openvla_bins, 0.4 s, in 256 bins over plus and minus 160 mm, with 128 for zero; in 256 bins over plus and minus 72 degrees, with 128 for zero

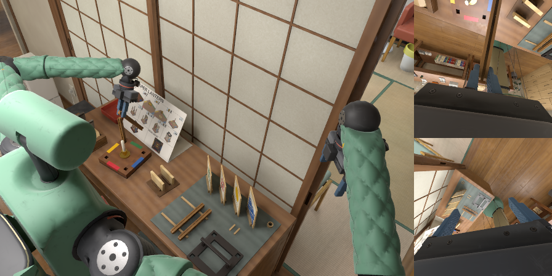R 347 102 916, -4 70 71, 9 71 -70, 110. L -384 -110 1476, -27 89 36, 81 41 -42, 17. Camera 1392, 4 -70 -71

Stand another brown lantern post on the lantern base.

128 128 128 128 128 128 255 73 105 167 111 117 136 1
